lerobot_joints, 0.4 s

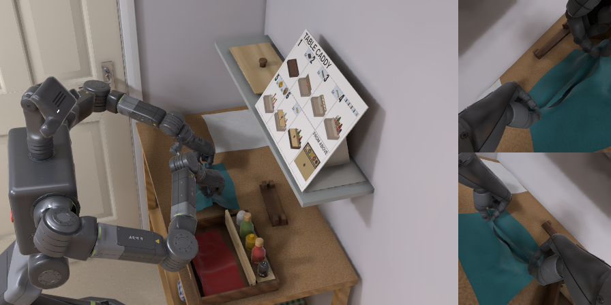R joints 68 7 -73 90 32 -82 62, 511 92 55, -1 4 -100, 97 25 0, 0, tips 16 39 123, 17 53 123, 7 45 63, -10 43 56, -22 42 51. L joints 64 59 -72 102 -127 51 -143, 536 261 20, 2 -4 -100, -97 23 -3, 0, tips 15 -39 125, 16 -53 126, 6 -45 63, -10 -43 56, -22 -42 51. Torso joints 255. Base. Camera 142 -1325 1468, 22 73 -64, 96 -28 2
{"right_j1.pos": 68.4, "right_j2.pos": 6.7, "right_j3.pos": -73.3, "right_j4.pos": 90.1, "right_j5.pos": 32.4, "right_j6.pos": -82.4, "right_j7.pos": 61.6, "right_grip.pos": 0, "right_thumb_x.pos": 15.7, "right_thumb_y.pos": 38.6, "right_thumb_z.pos": 122.5, "right_index_x.pos": 16.8, "right_index_y.pos": 52.8, "right_index_z.pos": 123.1, "right_middle_x.pos": 6.8, "right_middle_y.pos": 45.3, "right_middle_z.pos": 63.0, "right_ring_x.pos": -9.6, "right_ring_y.pos": 42.6, "right_ring_z.pos": 56.1, "right_little_x.pos": -21.7, "right_little_y.pos": 41.5, "right_little_z.pos": 51.2, "left_j1.pos": 63.8, "left_j2.pos": 58.6, "left_j3.pos": -71.8, "left_j4.pos": 102.2, "left_j5.pos": -127.1, "left_j6.pos": 51.2, "left_j7.pos": -143.0, "left_grip.pos": 0, "left_thumb_x.pos": 15.1, "left_thumb_y.pos": -38.8, "left_thumb_z.pos": 124.9, "left_index_x.pos": 16.3, "left_index_y.pos": -53.5, "left_index_z.pos": 126.0, "left_middle_x.pos": 6.2, "left_middle_y.pos": -45.1, "left_middle_z.pos": 62.8, "left_ring_x.pos": -10.0, "left_ring_y.pos": -43.1, "left_ring_z.pos": 55.8, "left_little_x.pos": -21.9, "left_little_y.pos": -41.9, "left_little_z.pos": 51.0, "t1.pos": 255.2, "forward.pos": 0.0, "left.pos": 0.0, "turn_left.pos": 0.0}

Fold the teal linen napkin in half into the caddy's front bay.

{"right_j1.pos": 68.3, "right_j2.pos": 7.4, "right_j3.pos": -73.0, "right_j4.pos": 91.0, "right_j5.pos": 32.4, "right_j6.pos": -82.6, "right_j7.pos": 62.0, "right_grip.pos": 1, "right_thumb_x.pos": 15.9, "right_thumb_y.pos": 47.0, "right_thumb_z.pos": 119.5, "right_index_x.pos": 17.9, "right_index_y.pos": 45.5, "right_index_z.pos": 120.0, "right_middle_x.pos": 6.8, "right_middle_y.pos": 45.3, "right_middle_z.pos": 62.9, "right_ring_x.pos": -9.7, "right_ring_y.pos": 42.8, "right_ring_z.pos": 55.9, "right_little_x.pos": -21.1, "right_little_y.pos": 40.7, "right_little_z.pos": 52.0, "left_j1.pos": 66.1, "left_j2.pos": 59.7, "left_j3.pos": -70.7, "left_j4.pos": 104.6, "left_j5.pos": -124.2, "left_j6.pos": 54.4, "left_j7.pos": -143.3, "left_grip.pos": 0, "left_thumb_x.pos": 16.3, "left_thumb_y.pos": -52.3, "left_thumb_z.pos": 120.3, "left_index_x.pos": 18.3, "left_index_y.pos": -40.3, "left_index_z.pos": 121.0, "left_middle_x.pos": 6.2, "left_middle_y.pos": -45.2, "left_middle_z.pos": 62.8, "left_ring_x.pos": -10.2, "left_ring_y.pos": -43.4, "left_ring_z.pos": 55.6, "left_little_x.pos": -21.6, "left_little_y.pos": -41.9, "left_little_z.pos": 51.0, "t1.pos": 255.3, "forward.pos": 0.0, "left.pos": 0.0, "turn_left.pos": 0.0}
